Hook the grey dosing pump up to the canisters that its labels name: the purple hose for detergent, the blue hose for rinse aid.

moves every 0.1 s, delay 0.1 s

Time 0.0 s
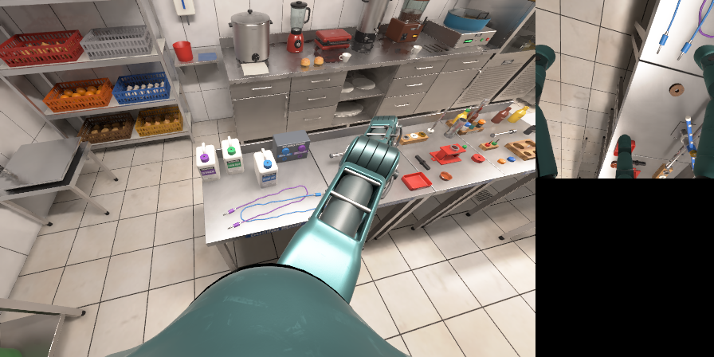C554 R582652345500600500502500600148t500416653i573542653m427542653e547574310

hold
B502500497
B506500488
B512500474
R501501501 B518499461
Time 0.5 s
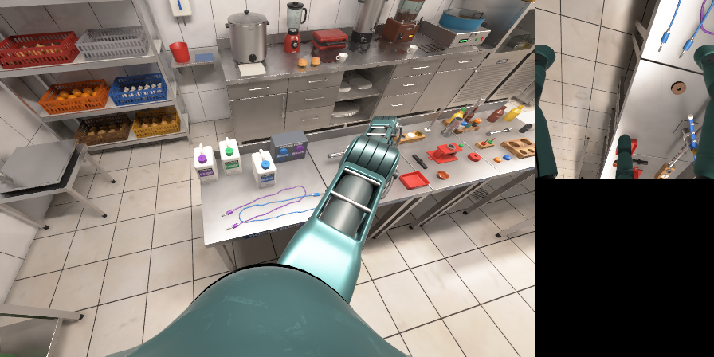C553 R582652345500600500502500600148t500416653i573542653m427542653e548574311

B523499451
B528499443
R502501501 B532498435
R501500500 B534498428
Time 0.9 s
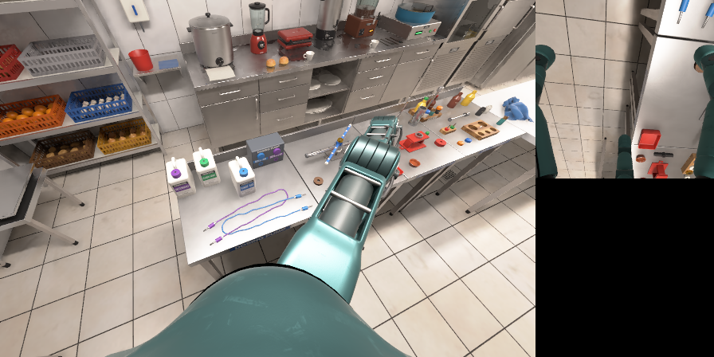C554 R582652345500600500502500600148t500416653i573542653m427542653e547575310

R501500499 B536497425
B537497424
B537497425
B535498429
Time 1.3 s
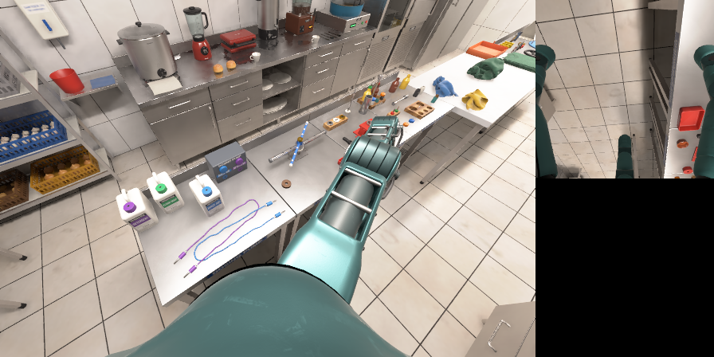C554 R582652345500600500503500600148t500416653i573542653m427542653e545574310

B533498433
B530498438
B526498445
R500500499 B521499457
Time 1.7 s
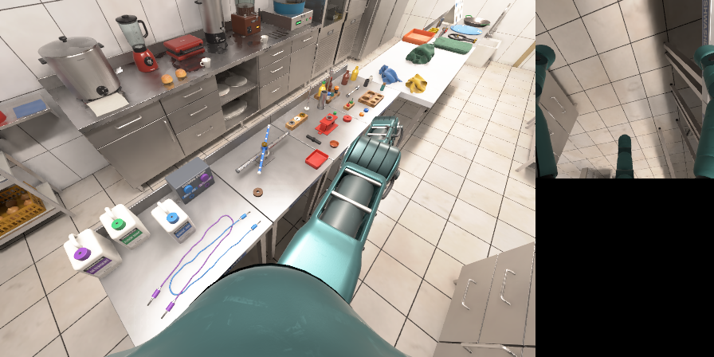C554 R582652344500600500502500600148t500416653i573542653m427542653e547574310

B515499469
R498499499 B510499480
hold
R498499500 B502499505
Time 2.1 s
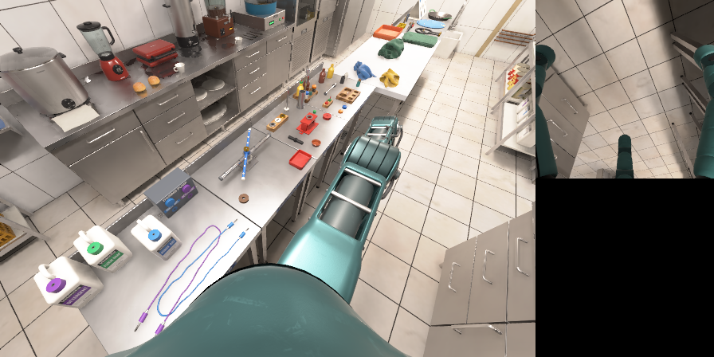C554 R582652344500600500502500600148t500416653i573542653m427542653e547574310

B504499517
B508500528
R499500502 B512500540
R498501504 B515500550
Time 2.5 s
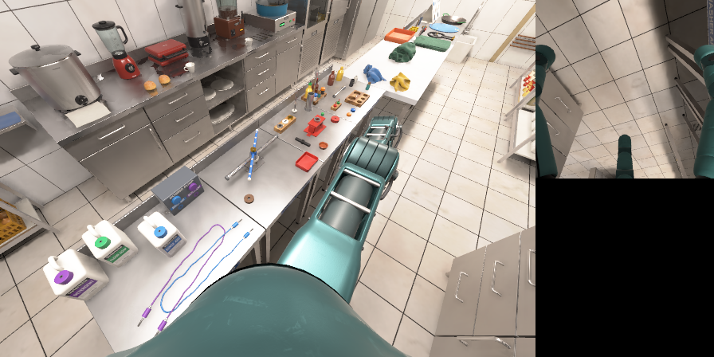C553 R582652345500600500502500600148t500416653i573542653m427542653e548575310

B517500559
B519501567
B521501574
B522501578
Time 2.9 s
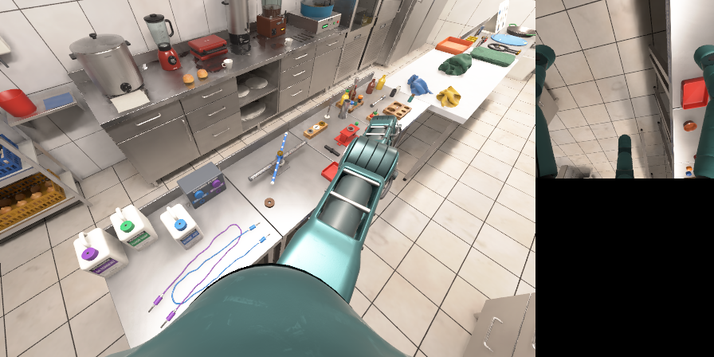C554 R581652345500600500502500600148t500416653i573542653m427542653e547575311

R499500500 B523501581
B524502583
R499500501 B524502583
B523502580
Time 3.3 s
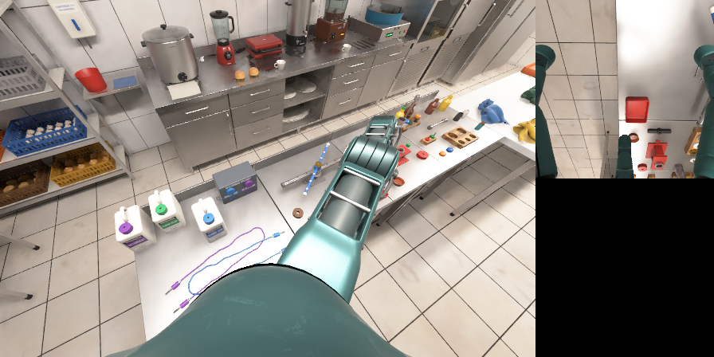C554 R581652345500600500502500600148t500416653i573542653m427542653e549574308

B521502574
B519501568
B517501559
R501499498 B515501550
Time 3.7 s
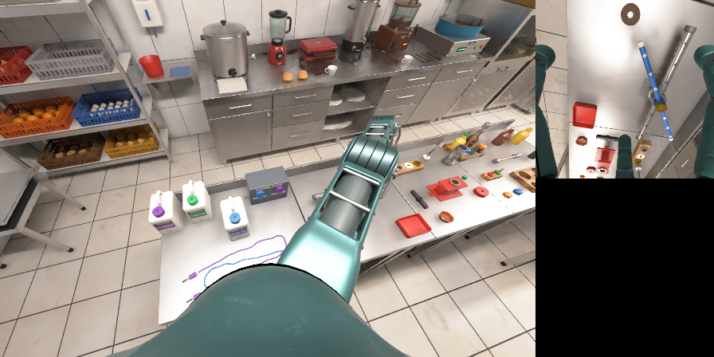C554 R581652345500600500502500600148t500416653i573542653m427542653e547574310

B512501540
R502500499 B508501528
B505501516
hold
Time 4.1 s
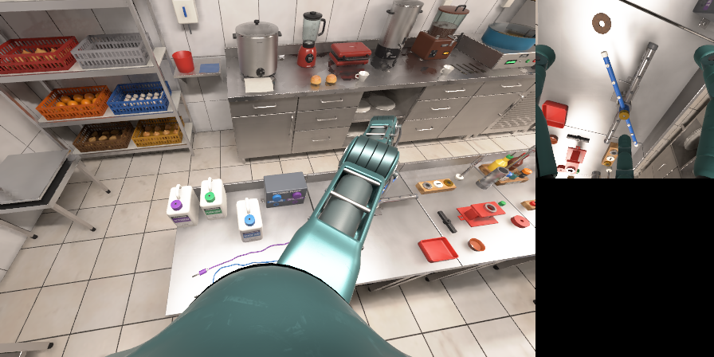C554 R582652345500600500502500600148t500416653i573542653m427542653e547574310

R501499498
hold
hold
hold
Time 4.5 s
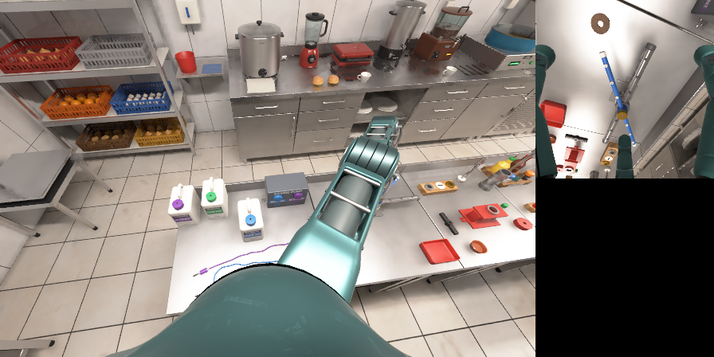C554 R582652345500600500503500600148t500416653i573542653m427542653e547575311

hold
R500501500 B500500500
R500506499e500506500
R500514499e500515500
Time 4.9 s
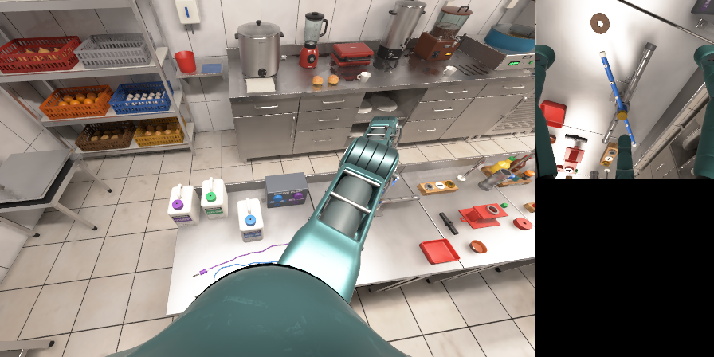C554 R582652345500600500502500600148t500416653i573542653m427542653e547575310

R500522500e499525499
R500523501e499527499
R500520501e500522500
R500519501e500519500
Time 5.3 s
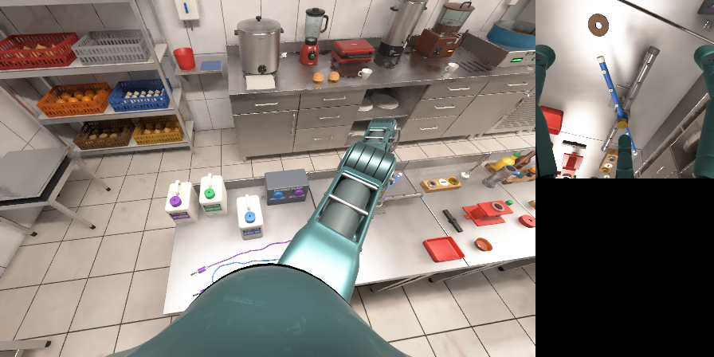C554 R582654345500600500502500600148t500416653i573542653m427542653e547577310

R500516500e501513501
R500509500e500506501
hold
hold
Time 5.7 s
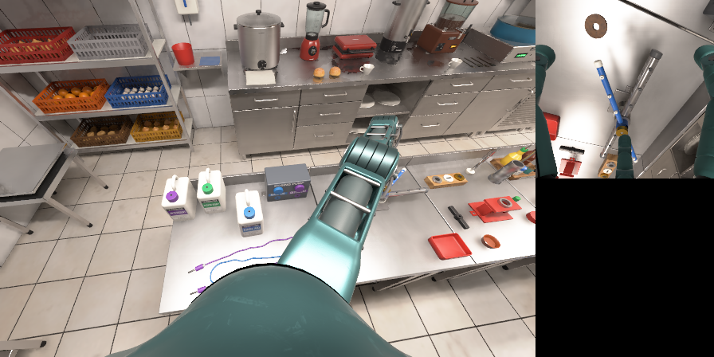C554 R582652345500600500502500600148t500416653i573542653m427542653e547575310

hold
hold
R500501500
R500505501499497499500t500506500i495497500m505497500
R499510503498493497500t500512500i490494500m510494500
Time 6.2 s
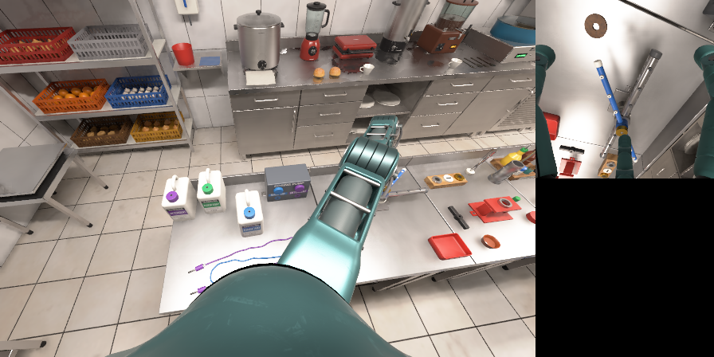C554 R582652345500600500502500600148t500416653i573542653m427542653e547577310

R497518507497488493500t500511500i490494500m510494500
R495524509496483491500t500509500i491495500m509495500e478536502
R492526508494479489500t500506500i491495500m509495500e474545501
R491525505493478488500t500505500i491495500m509495500
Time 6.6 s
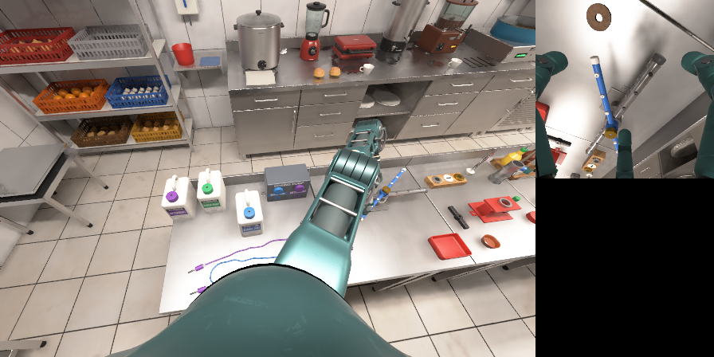C554 R581659347509600496485505599125t500429653i561535653m439535653e541586312

R489522502493479487500t500505500i491495500m509495500
R487520498492480487500t500507500i491495500m509495500
R485515495491480486500t500508500i490494500m510494500
R484511492491481486500t500508500i490494500m510494500
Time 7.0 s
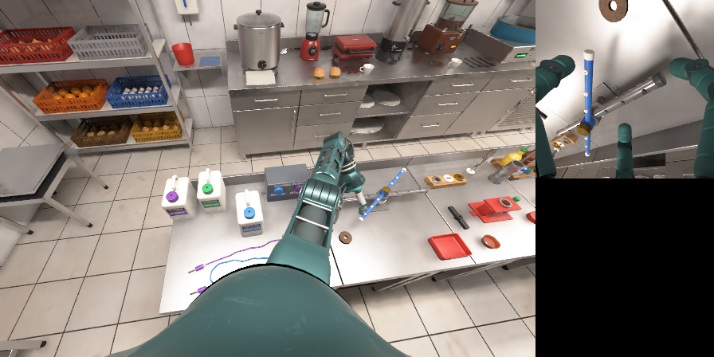C554 R576670348532594490455524586101t500438653i549528653m451528653e524612307

R485506490492485488500t500508500i490494500m510494500
R489502491494490491500t500508500i490494500m510494500
R495501495497495495500t500508500i489494500m511494500
R499501498t500509500i489494500m511494500
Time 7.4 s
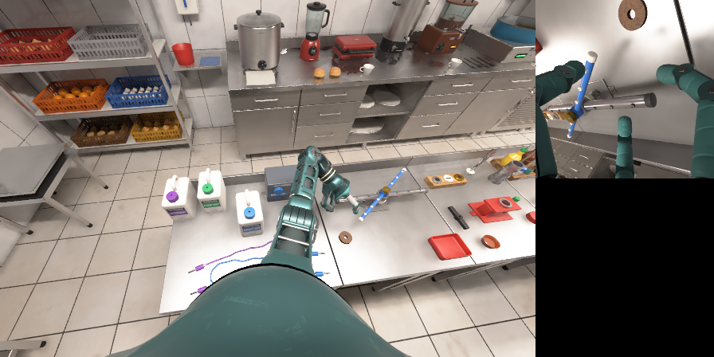C554 R572671344547587489444540573078t500447653i538522653m462522653e517623300

Rt500512500i489494500m511494500
Rt500512500i489494500m511494500
Rt500513499i495497499m505497499
Rt500513499i495497499m505497499
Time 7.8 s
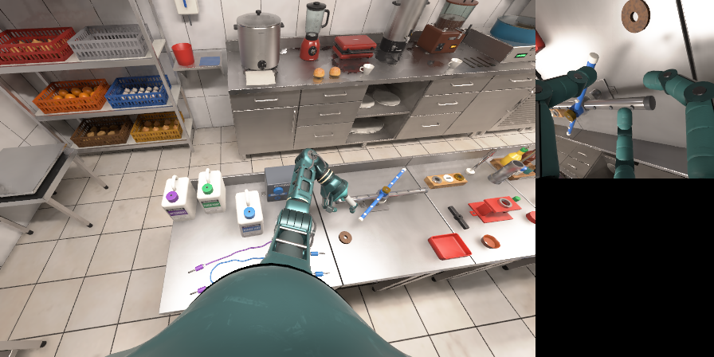C554 R571672344549587489444541572050t500460653i526515653m474515653e516624299

Rt500507499i498499499m502499499
Rt500508497i486492494m514492494
Rt500501500i499500500m501500500
Rt500502501
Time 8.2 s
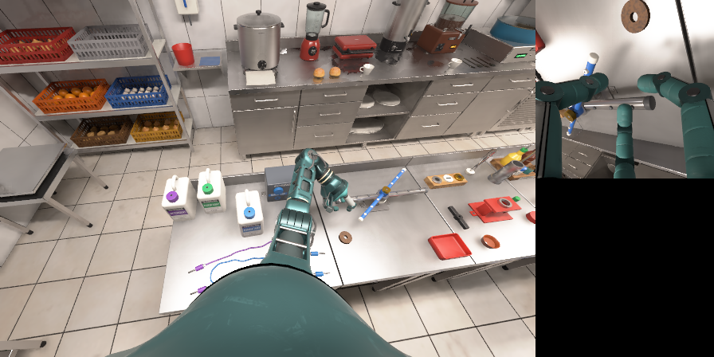C554 R571672344549587489444541572031t500472651i519511651m481511651e516624299

Rt500501502
R499500500t500501500i499500500m501500500
R498503498499497499500t500514494i482490491m518490491
R496507494498492498500t500501500i501501500m499501500
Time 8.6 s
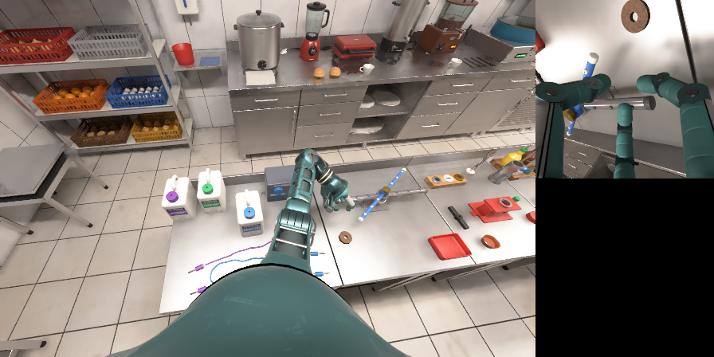C554 R571672344549587489444541572032t500474652i520512652m480512652e516624299

R489512484497486496500i506503502
R481515475495481494500t500494503m490506505
R473517466493478492500
R468516462492477492500
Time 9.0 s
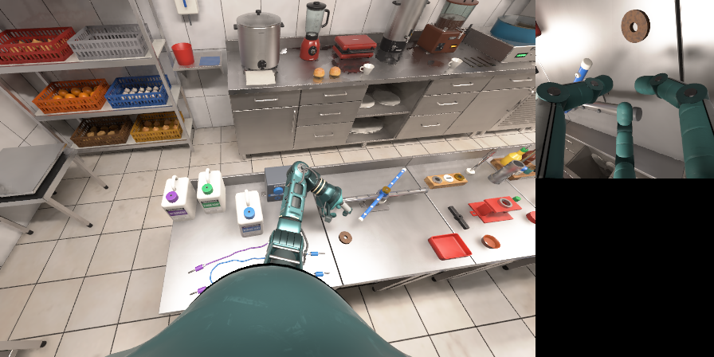C554 R565677336556583496432549554031t500476652i520512652m480512652e506640279

R466515460492478493500
R465514461492478493500
R463517464490479491500
R461520469489481489500
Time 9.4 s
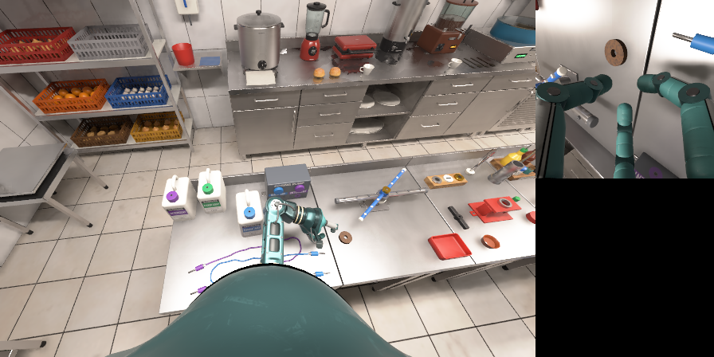C554 R552683321564577505425561526032t500476652i521512652m479512653e500649257

R463521477488485488500
R467520484489490489500
R476514490492493492500
R486509494495496495500
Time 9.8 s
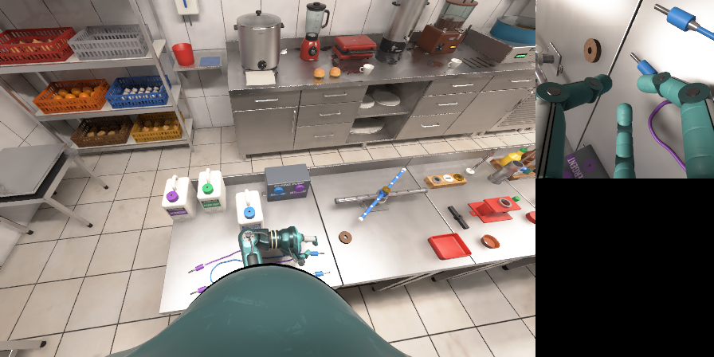C554 R535691310576565510435576496032t500476652i521512652m479512653e499650243

R494505497
hold
hold
hold
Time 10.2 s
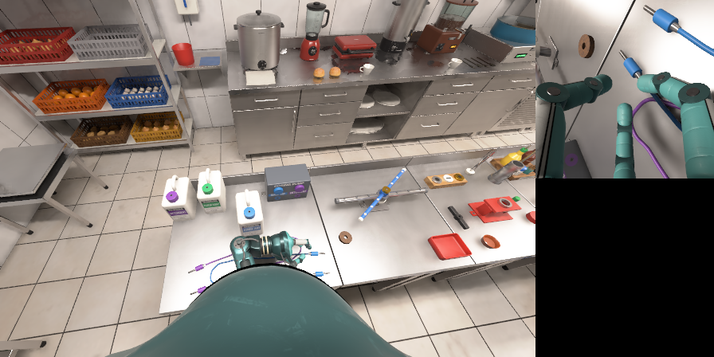C554 R533693309577563509438578492032t500476652i521512652m479512653e498650243

R504502500500499500500
R509505500
R515508499
R518510500500499500500
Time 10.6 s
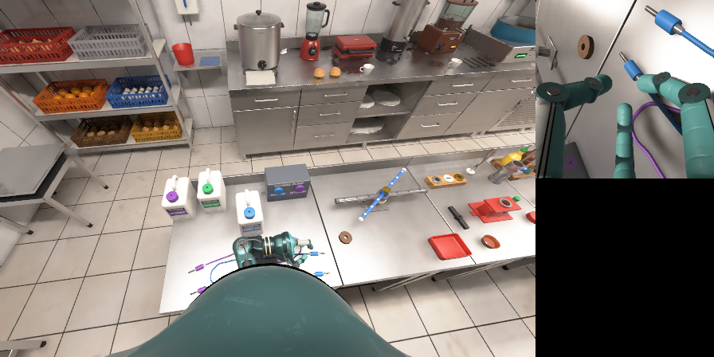C554 R536695309577563510438578492032t500476652i521512652m479512653e499650242

R519512500
R517514500500499500500
R512515500
R506515500
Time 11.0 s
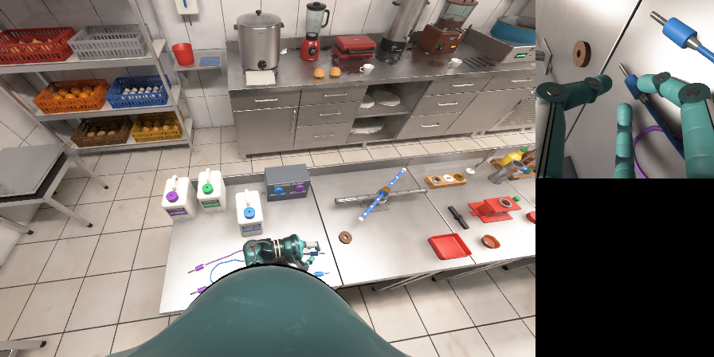C554 R544701309577563511438578491032t500476652i521512652m479512653e499650242

R502511500
R500507500
R500505499
hold
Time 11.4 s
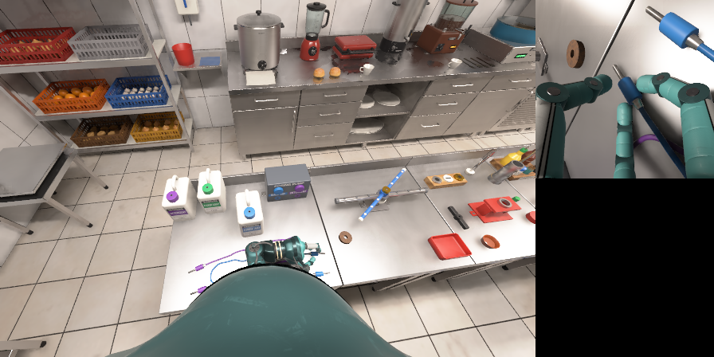C554 R544703309577562511438578491030t500476652i520512651m480511652e499650244

R500504499i501501501m498501500
Ri502501502
Rt500503500i500500502m501499501
Rt500508500i496497501m506496501
R500504499t500506500i497498501m503498501
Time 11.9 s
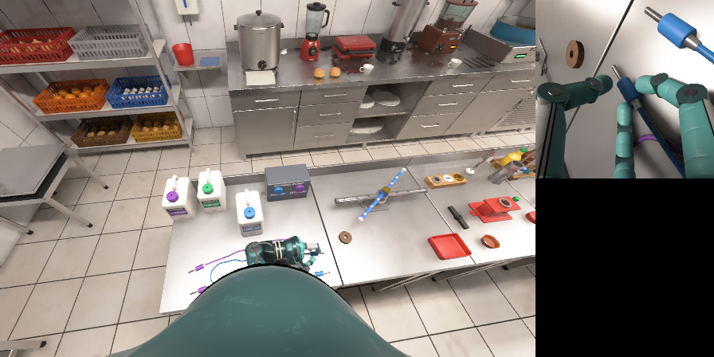C554 R544703309577562511438578491027t500477652i519511652m481511652e499650244

R500504500t500506498i493496497m507496497
R500504500t500511494i485491491m514492491
Rt500517491i477487485m522487485
Rt500514492i477487485m523487485
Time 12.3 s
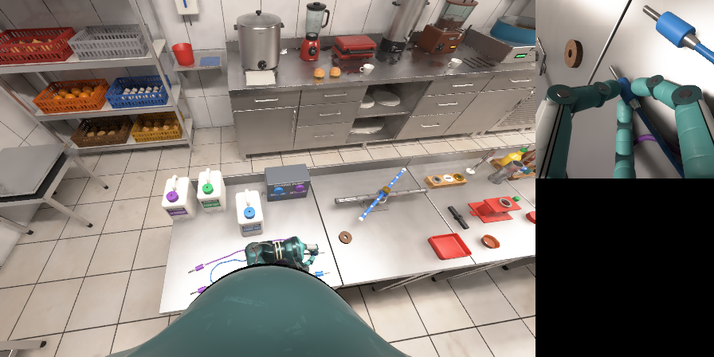C554 R544704309577562511438578491013t500488649i514508651m486508651e499650244

R500503500t500509495i477487485m523487485
R500502500
R500497500
R500490500
R500481500i476487484
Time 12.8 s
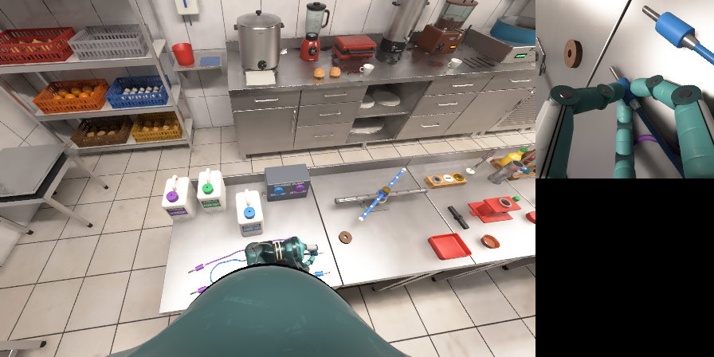C554 R544704309577563511438578491011t500491648i514508651m486508651e499650243

R500477499i476487484m523488484
R500484499i476487484m523488484
Ri476487484m523488484
Ri476487484m523488484
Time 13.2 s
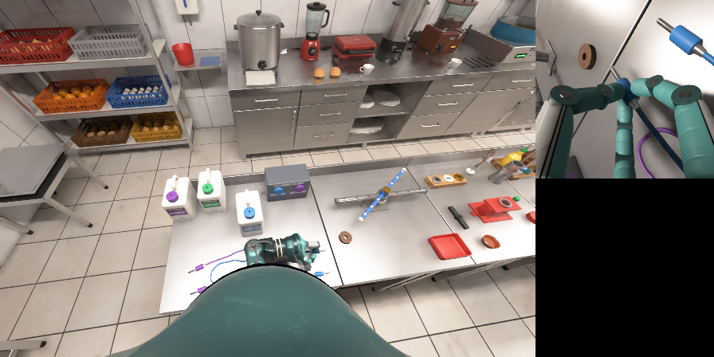C554 R544696309577563511438578491011t500491648i514508651m486508650e500650240

Ri476488484m523488485
Ri475488484m523488485
Ri475488484m524488485
R500498500499498500500t500508496i475488484m524489485
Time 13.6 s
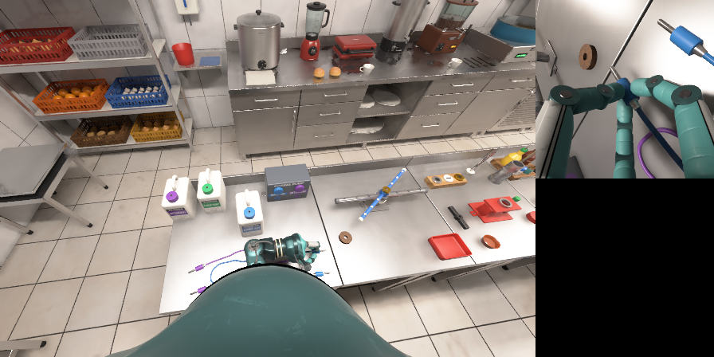C554 R544696308577563511438578491011t500491648i514508651m486508650e500650239

R500495501498494500500i475488484m524489485
R498493507498489501500i475488484m524489485
R495493517498483503500i475488484m524489485
R489495528497477505500i475488483m524489484
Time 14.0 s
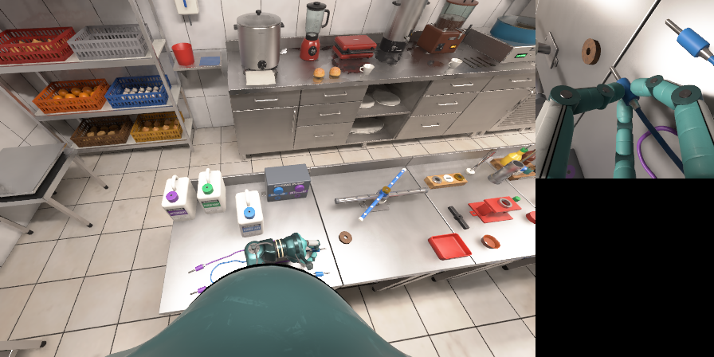C554 R543694311574564519439577481011t500490648i514508651m486508650e501650234

R484499537497474505500i475488483m524489484
R480501541497473504500i475488483m524489484
R478502542497473503500i475489483m524489484
R479502539498473504500i475489483m524490484
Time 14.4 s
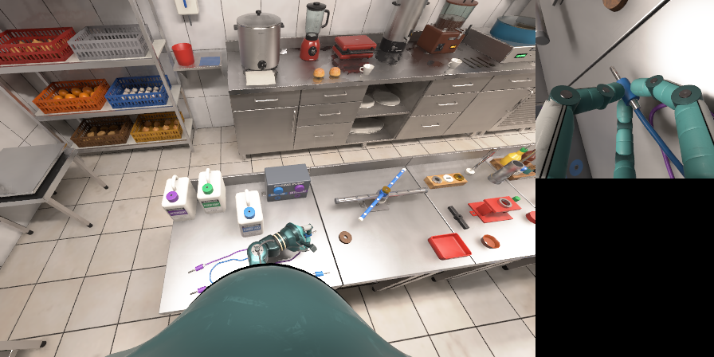C554 R535694328559570541446571455011t500490648i514508650m486508650e500650233

R481502533498474504500i474489483m525490484
R483501527499474504500t500507496i474489484m525490485
R485500522501474504500i474489484m525490485
R487502516502475504500i474489483m525490484
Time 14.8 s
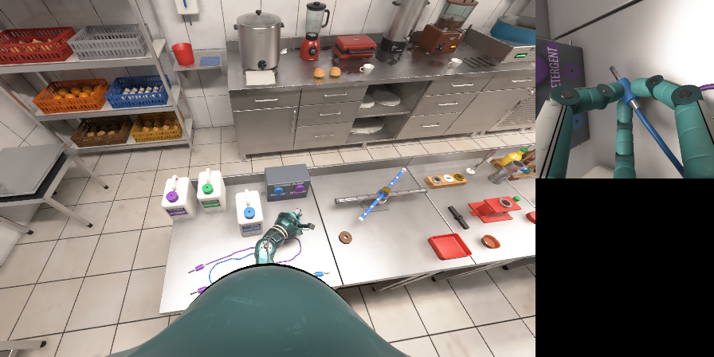C554 R527694342536574557464567435011t500490648i514508651m486508650e499650233

R490505511503478503500i474489483m525490484
R489506509504476503500i474489483m525490484
R481506510507471503500i474489483m525490484
R479506510510471503500i474490483m525491484
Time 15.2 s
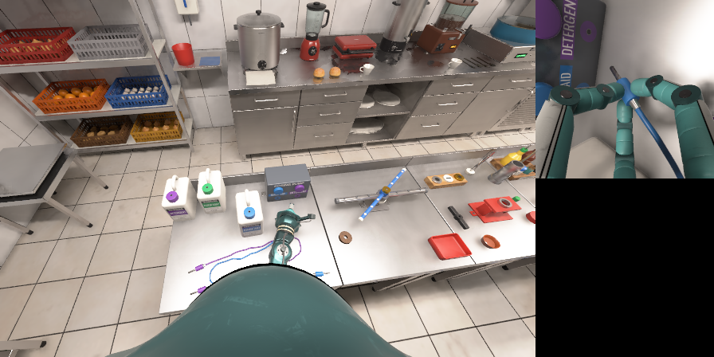C554 R522696347513573567483569429011t500490648i514508650m486508651e498650233

R483505509511475502500i474490483m525491484
R488507507509481502500i474490483m525491484
R493505508507488502500i474490483m525491484
R496502506504493502500i473490483m526491484
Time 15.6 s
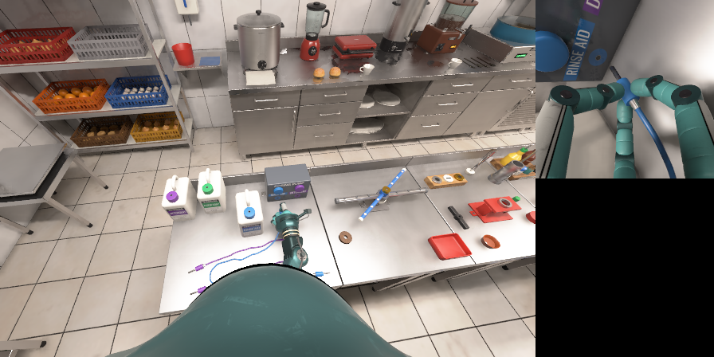C554 R514699351483561577506579439011t500490648i514508650m486508650e500650242

Ri473490483m526491484
Ri473490483m526491484
Ri473490483m526491484
Rt500506497i473490483m526491484
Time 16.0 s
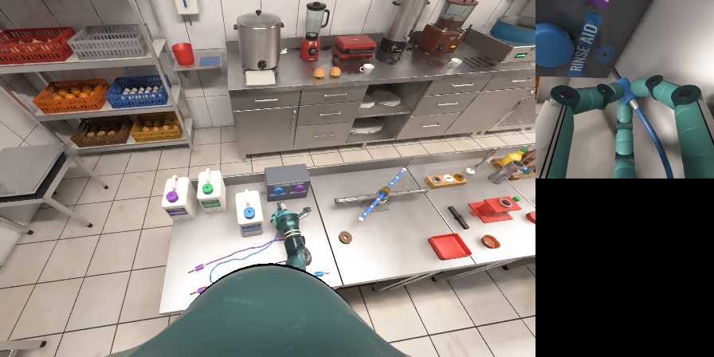C554 R513699352479559578508580441011t500490648i514508650m486508650e501650243

R500500501i473490483m526491484
R500500503501500500500i473490482m526491483
R500500505i473490482m526491483
R500501505501500500500i473490482m526491483
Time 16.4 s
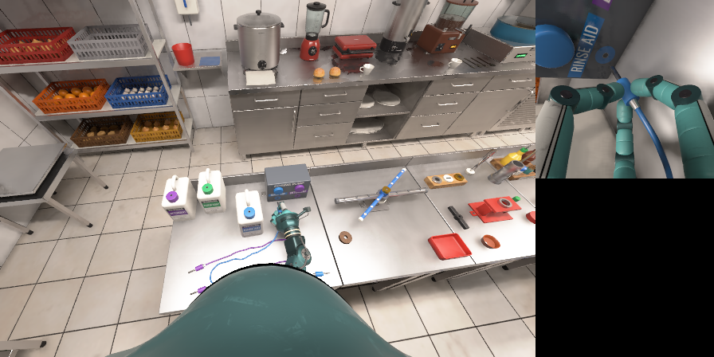C554 R513699353479559578508581442012t500490648i514508650m486508650e502650244

R500500505i473490482m526491483
R500500505501500500500i473490483m526491484
R500500505i473490483m526491484
R500500505501500500500i473490483m526491484
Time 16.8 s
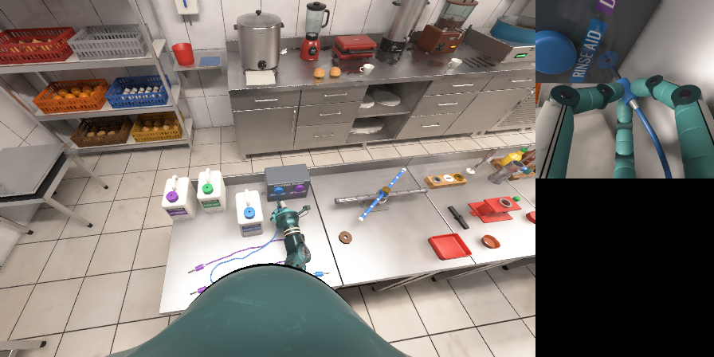C554 R513699355479558579508581443012t500490648i514508650m486508650e502650246

R499500505i473490482m526491483
R499500506t500505497i473490482m527491483
R499500506i473490482m527491483
R499500505i473490483m527491483
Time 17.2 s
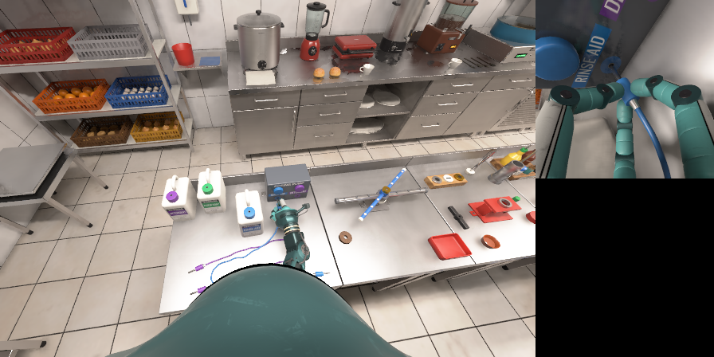C554 R513699358479557579508582443012t500490648i514508650m486508650e503650248

R499500505i473491483m526491483
R499500506i473491483m526492483
R499500506i473491483m527491483
R499500505i473491483m527491483
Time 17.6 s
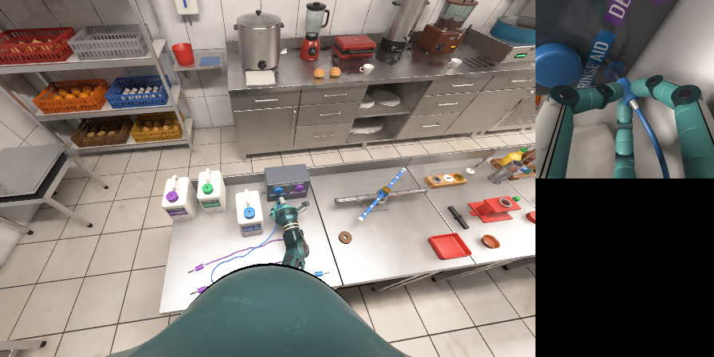C554 R512699360479557579507582443012t500490648i514508650m486508650e504650250

R499500505i473491483m527492483
R499500507i473491483m527492483
R499500508t500504498i473491483m527492483
R499500508i473491483m527492483
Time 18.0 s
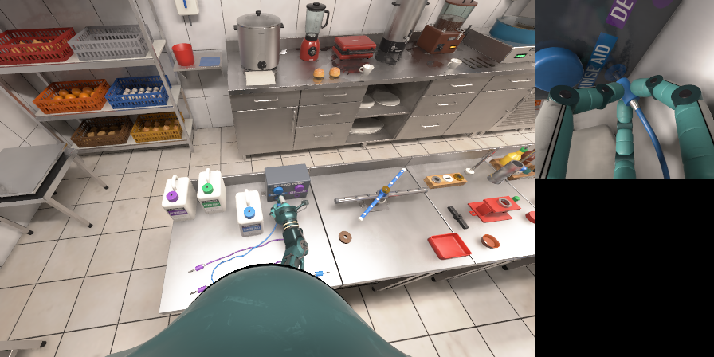C554 R512699362479557579507582443012t500490648i514508650m486508650e504649253

Ri473491483m527492483
R499500504i473491483m527492483
R499500504i473491483m526492483
Ri473491483m526492483
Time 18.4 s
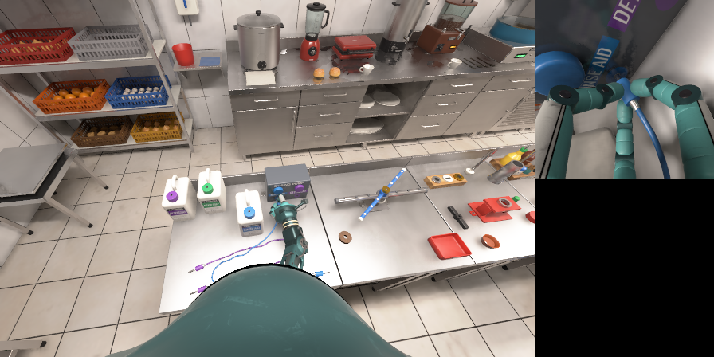C553 R512699363479557579507582443012t500490648i514508650m486508650e504649253

Ri473491483m526492483
R499500503t500501500i476493486m523495487
R500500501t500498501i478495488m521496489
Rt500499500i488497495m511497495
R499501501t500501499i499500500m501500500
Rt500500499i501500500m499500500
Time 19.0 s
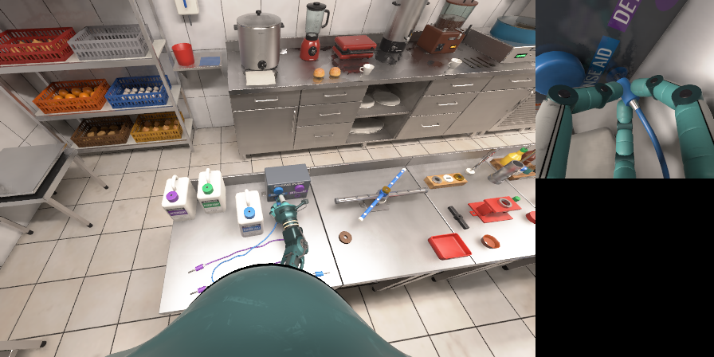C554 R512699362479557579507582443013t500489648i515508650m486508650e504649252

Rt500499500i501500500
R500500498
R501500492
R502500488
R502499488i499499499
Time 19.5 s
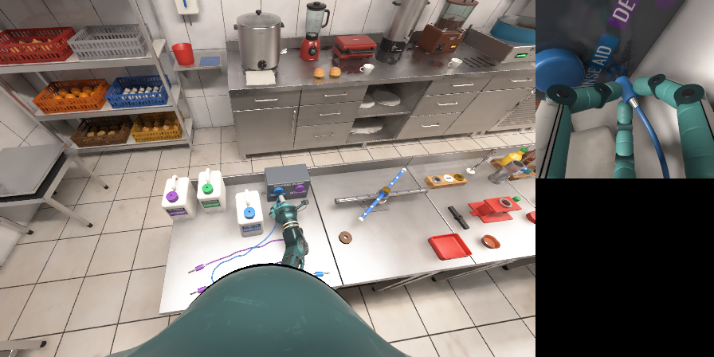C554 R512699361479557579508582443016t500488648i517510651m484509651e504650251

R501500491
Rt500499501
R500500500t500495502i501501501m498501501
Rt500494504i502501502m499501502
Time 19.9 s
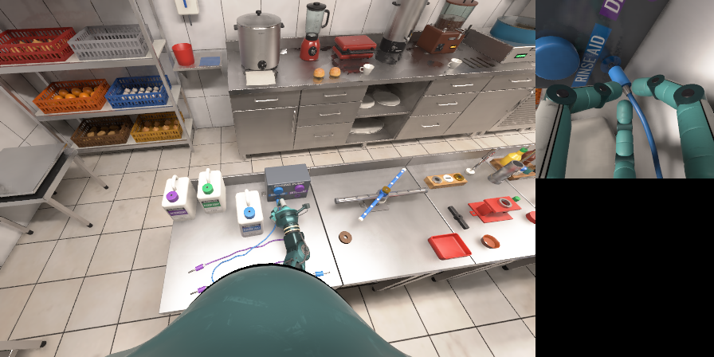C554 R513699357479557579508582443016t500487649i515509650m485509650e503650248

Rt500498503i497498502m504498502
Rt500503502i493496501m507496501
Rt500503501i497498500m504498500
Rt500504501i496497500m504498500
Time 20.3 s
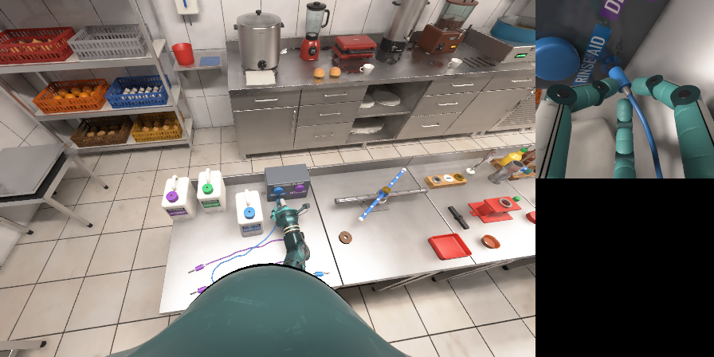C554 R513699357479557579508582443015t500484652i514508652m487508653e503650248

Rt500501500i497498499m503498499
Rt500505497i492495496m508495496
Rt500510494i486492492m514492492
R500500501t500511494i485492491m515491491
R500500504t500509496i486492492
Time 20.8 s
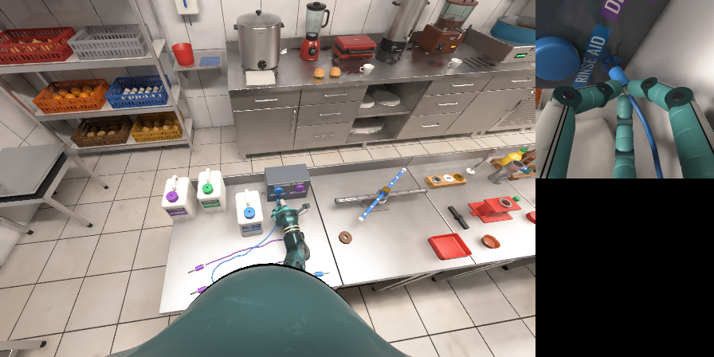C554 R513699357479557579508582443006t500489651i511506652m490506652e503650248

R499500508
R498500511
R498500514
R498500517t500503499i488493493m512493493
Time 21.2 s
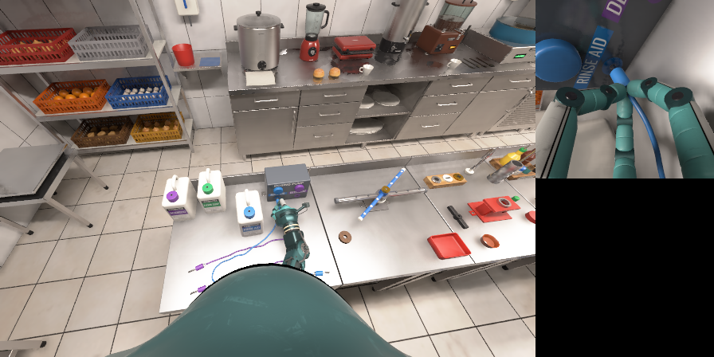C553 R512699359479557579507582443003t500493649i511506652m491505652e503650250

R498501519t500501500i488493494m511494494
R497501520t500498502i492495496m507496497
R498501517
R498501516
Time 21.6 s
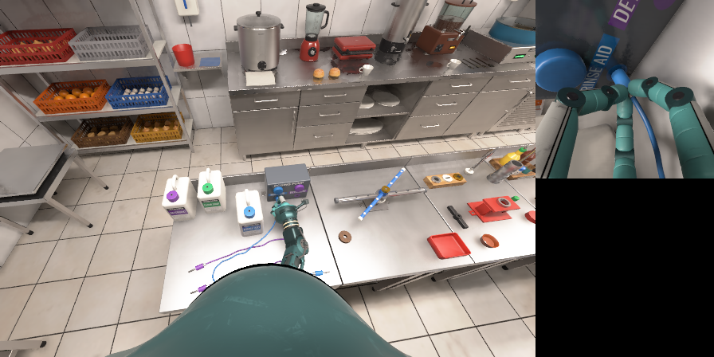C553 R512699363479557579507582443003t500495648i512507653m491505652e504650254

hold
R499502511
R499502506
R500502502
